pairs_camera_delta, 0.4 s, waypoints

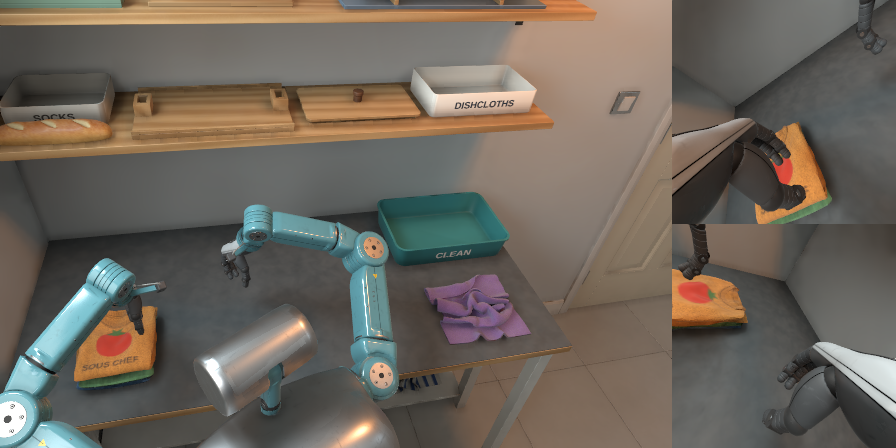R -253 140 1304, 4 87 49, -70 -32 64, 42, tips 15 19 124, 21 75 125, 4 75 125. L -462 229 1178, 8 86 51, 46 42 -78, 41, tips 15 -19 124, 21 -75 125, 4 -75 125. Base. Camera 1950, 7 -76 -64

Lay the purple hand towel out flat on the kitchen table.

R: position x=+1 y=+0 z=+1 rotation rx=+0.0 ry=+0.0 rz=+0.1 grip=+1 thumb thumb_x=+0 thumb_y=+0 thumb_z=+0 index index_x=+0 index_y=-1 index_z=+0 middle middle_x=+0 middle_y=+0 middle_z=+0 | L: position x=+1 y=-1 z=+0 rotation rx=-0.1 ry=+0.0 rz=+0.1 grip=-1 thumb thumb_x=+0 thumb_y=+0 thumb_z=+0 index index_x=+0 index_y=+1 index_z=+0 middle middle_x=+0 middle_y=+0 middle_z=+0 | base forward=-16 left=-40 turn_left=-1.6
